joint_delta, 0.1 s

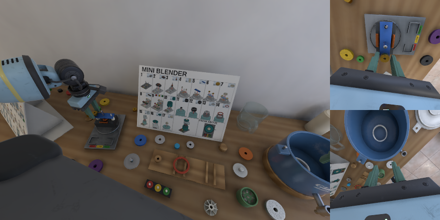R joints 124 65 -90 112 -86 93 77, 463 -336 215, 0 1 -100, -50 -87 -1, 38. L joints 115 81 -98 107 -94 80 125, 429 472 109, 0 0 -100, -99 -16 0, 32. Torso joints 392. Base. Head 22 48. Camera 193 29 554, 62 25 -74, 37 -93 0

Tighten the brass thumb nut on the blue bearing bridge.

L500499500499499501499496 B500500500
